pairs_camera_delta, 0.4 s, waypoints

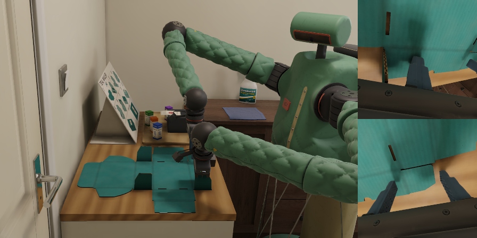R 55 127 1496, -3 96 28, -6 -28 96, 80. L 67 201 1323, -6 71 70, -4 -70 71, 0. Camera 647, 4 -94 -33

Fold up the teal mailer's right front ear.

R: position x=+1 y=+9 z=+1 rotation rx=+0.0 ry=+0.0 rz=+0.0 | L: position x=+1 y=+14 z=+4 rotation rx=+0.0 ry=-0.1 rz=+0.0
